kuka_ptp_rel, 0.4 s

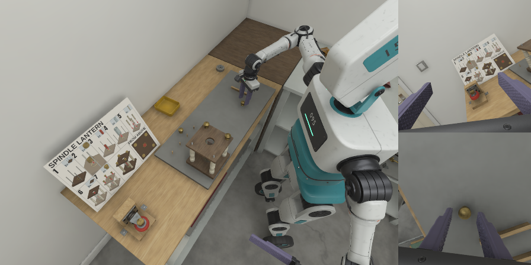R joints 102 98 -113 130 -99 83 7, 285 -405 65, 0 0 -100, 44 -90 0, 48. L joints -10 35 58 116 108 -75 114, 418 418 315, 83 -55 -7, -53 -75 -40, 128. Torso joints 396. Base. Camera 553 500 1012, -1 -58 -82, -100 0 2

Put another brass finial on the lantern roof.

R: PTP_REL {A1 -3.04, A2 -0.61, A3 -2.59, A4 -1.27, A5 -2.86, A6 -5.37, A7 0.45}
